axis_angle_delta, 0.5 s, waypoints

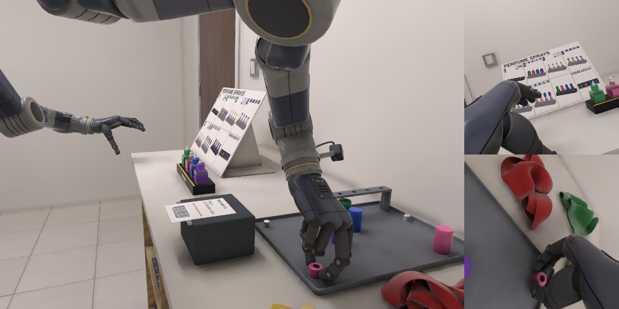R 206 -529 862, -14 11 -98, -60 -80 0, 20, tips 15 31 124, 24 64 125, 6 68 125, -10 42 58, -22 40 52. L 604 198 929, 16 -73 -66, -57 48 -66, 96, tips 15 12 123, 21 -106 124, 4 -106 125, -13 -107 122, -28 -104 102. Base. Camera -263 -584 1149, 89 39 -24, 41 -91 1

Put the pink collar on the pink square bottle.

right position: 0.0 0.0 0.0; gripper: 2.9; thumb: 0.0 -0.6 0.1; index: 0.0 0.4 0.0; middle: 0.0 0.1 0.0; ring: 0.0 -0.1 0.7; little: 0.1 0.0 0.6
left position: 0.0 0.0 0.0
base: 0.0 0.0 0.0
